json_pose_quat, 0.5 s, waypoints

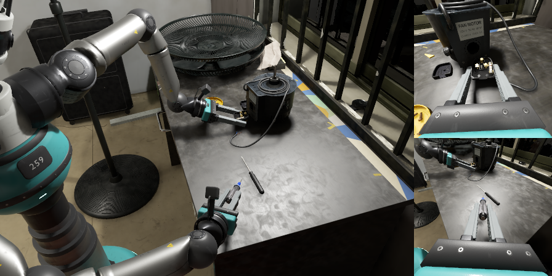R 396 253 66, -15 92 -37, 99 16 0, 16. L 260 598 27, 82 46 -34, 49 -87 2, 48. Camera 635 -219 698, -41 65 -64, 87 50 -6
{"right": {"position": [0.396, 0.253, 0.066], "rotation": [0.428, -0.536, -0.631, -0.363], "gripper": 0.016}, "left": {"position": [0.260, 0.598, 0.027], "rotation": [0.138, -0.790, -0.214, -0.558], "gripper": 0.048}}

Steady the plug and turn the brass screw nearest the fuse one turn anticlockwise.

{"right": {"position": [0.396, 0.253, 0.042], "rotation": [0.426, -0.535, -0.633, -0.363], "gripper": 0.000}, "left": {"position": [0.258, 0.602, 0.014], "rotation": [0.141, -0.789, -0.217, -0.557], "gripper": 0.042}}
